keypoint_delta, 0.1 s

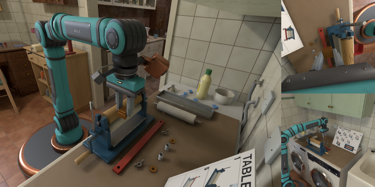R -34 285 394, 0 100 0, -82 -1 58, 31. Base. Camera 510, 3 49 87, 100 -7 0

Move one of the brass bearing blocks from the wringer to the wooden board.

R549550488476500518527501482 B500500500
